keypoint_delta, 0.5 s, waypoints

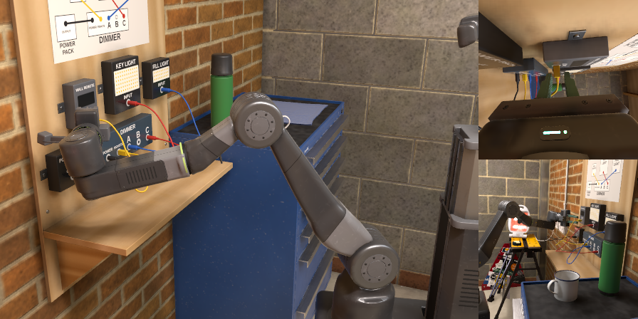R -348 347 1249, -15 -2 99, 0 -100 -2, 24. Base. Camera 589, 0 33 94, 100 -1 0

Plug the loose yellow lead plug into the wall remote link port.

R572464458501536501500464500 B500500500
